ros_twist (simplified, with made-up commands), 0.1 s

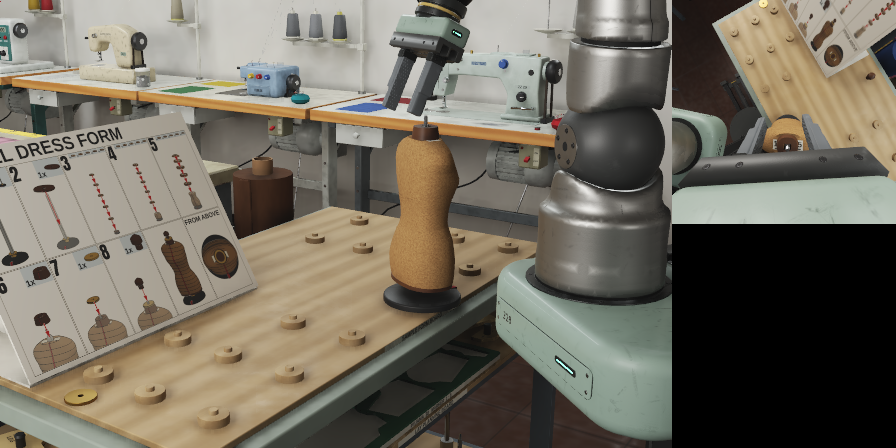R 177 -306 309, 41 11 -91, 27 -96 0, 51. Base. Camera 580 881 492, -24 -93 -27, -97 25 -1

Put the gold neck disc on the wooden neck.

twist: {linear: {x: 0.215, y: 0.086, z: -0.040}, angular: {x: -0.08, y: 0.19, z: 0.82}}
gripper: {position: 0.051}
cmd_vel: {linear: {x: 0.000, y: 0.000}, angular: {z: 0.00}}
